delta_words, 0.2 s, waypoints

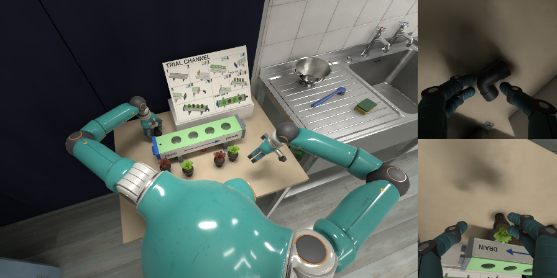R 202 790 491, -21 95 24, -76 0 -65, 64, tips 0 -41 146, 12 40 147, -12 40 147. L -311 905 705, 13 99 6, 57 -13 81, 38, tips 0 28 145, 12 -27 147, -12 -27 146. Base. Camera 933, -2 81 59, 100 2 0

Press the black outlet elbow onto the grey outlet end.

R right 0 open 1t500500500i500500500m500501500 L down 6 tipaway 0 close 1t500499500i500500500m500501500 B500500500
